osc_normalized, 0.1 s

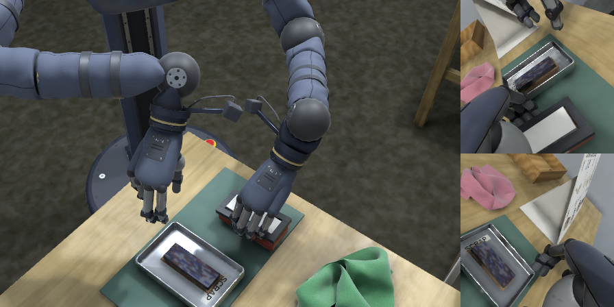R 584 -111 124, 0 0 -100, 73 -69 0, 50, tips 15 14 124, 24 79 125, 7 79 125, -10 41 66, -22 39 60. L 612 36 42, -8 -4 -100, -48 88 0, 57, tips 16 -8 125, 21 -80 126, 4 -80 125, -12 -79 121, -27 -77 109. Base. Camera 1122 -214 867, -61 25 -75, 38 93 0

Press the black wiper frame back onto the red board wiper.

[0.000, 0.000, 0.000, 0.000, 0.000, 0.000, -0.04, 0.000, 0.000, 0.000, 0.000, 0.000, 0.000, 0.000, 0.000, 0.000, 0.000, 0.000, 0.000, 0.000, 0.000, 0.000, 0.002, 0.001, 0.019, -0.019, 0.016, -0.015, 0.13, -0.012, 0.001, 0.000, 0.000, 0.000, 0.000, 0.000, 0.000, 0.000, 0.000, 0.000, 0.000, 0.000, -0.009, -0.002, 0.000, 0.000, 0.000]
